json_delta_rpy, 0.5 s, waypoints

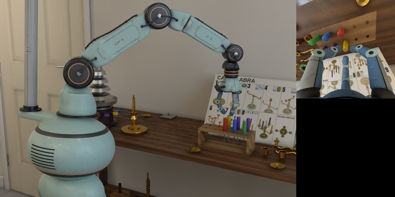R 393 -472 162, 0 0 -100, 71 70 0, 26, tips 0 -21 147, 18 11 146, -18 11 146. Base. Camera -1218 -1047 626, 83 50 -24, 52 -85 0

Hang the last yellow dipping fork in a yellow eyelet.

{"arm": {"position": {"x": 1.2, "y": -0.2, "z": -20.0}, "grip": 0.08, "thumb": {"thumb_x": 0.0, "thumb_y": 7.6, "thumb_z": 0.0}, "index": {"index_x": -7.1, "index_y": -4.1, "index_z": 0.7}, "middle": {"middle_x": 5.3, "middle_y": -3.6, "middle_z": 0.7}}}
